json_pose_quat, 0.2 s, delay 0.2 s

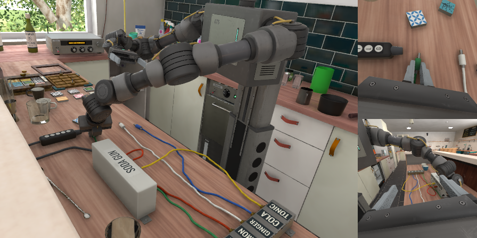R 471 -125 276, -12 99 -7, 97 13 21, 110. L 644 -58 17, 0 -61 -80, -100 0 0, 14. Camera 775 854 526, -44 -79 -43, -89 45 9
{"right": {"position": [0.471, -0.125, 0.276], "rotation": [0.460, -0.427, -0.594, -0.503], "gripper": 0.110}, "left": {"position": [0.644, -0.058, 0.017], "rotation": [0.228, 0.670, -0.670, 0.225], "gripper": 0.014}}

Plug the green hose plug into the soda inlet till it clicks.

{"left": {"position": [0.629, -0.057, 0.056], "rotation": [0.203, 0.736, -0.597, 0.247], "gripper": 0.000}}
